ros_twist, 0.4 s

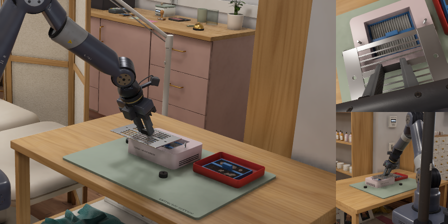R 594 -122 114, 48 6 -87, 12 -99 0, 31. Camera -476 -1352 688, 65 69 -30, 74 -67 6

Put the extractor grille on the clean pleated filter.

twist: {linear: {x: 0.179, y: -0.004, z: -0.021}, angular: {x: 0.00, y: 0.02, z: 0.02}}
gripper: {position: 0.000}
